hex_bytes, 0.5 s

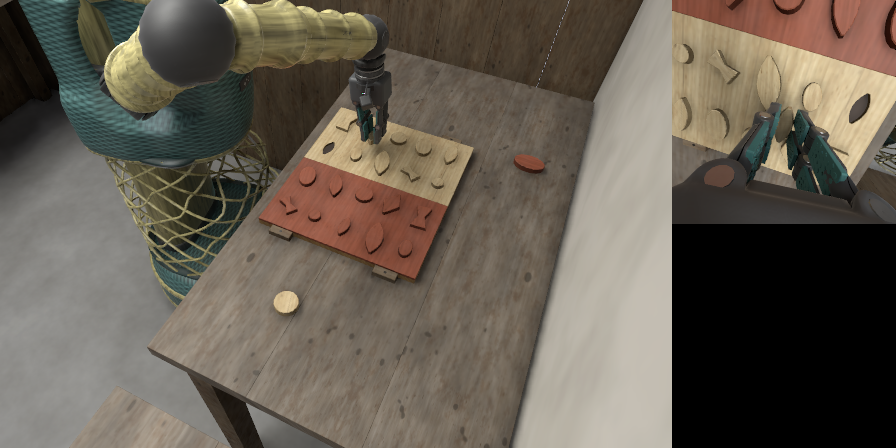R 89 777 903, 11 99 -8, -89 13 44, 20. Base. Camera 852, 0 78 62, 100 0 0

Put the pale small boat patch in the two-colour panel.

971C268287FB8218B9FFF800800800
